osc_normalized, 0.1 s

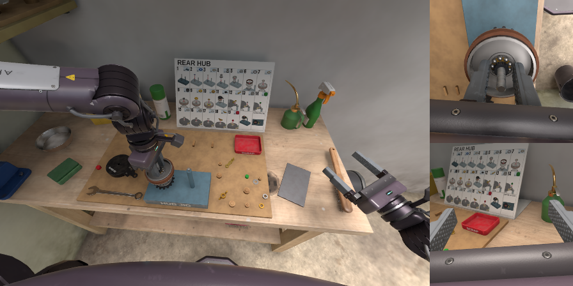R 414 -334 214, 86 51 0, 51 -86 0, 110. L 390 199 165, 0 0 -100, -99 14 0, 27. Base. Camera 130 4 623, 63 5 -78, 8 -100 0

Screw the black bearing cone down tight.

[0.000, 0.000, 0.000, 0.000, 0.000, 0.000, -1.00, 0.001, 0.003, 0.001, 0.003, 0.001, 0.308, 0.51, 0.000, 0.000, 0.000]
